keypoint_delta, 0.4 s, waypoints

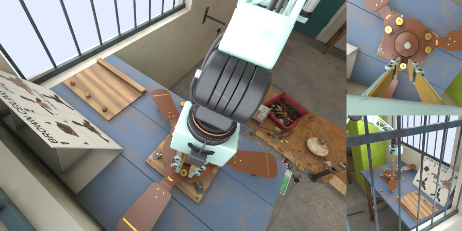R 101 515 184, -1 100 0, 95 1 -32, 27. Camera 610, 10 81 58, 99 -12 0

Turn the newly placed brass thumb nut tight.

R492500504506501499498500502
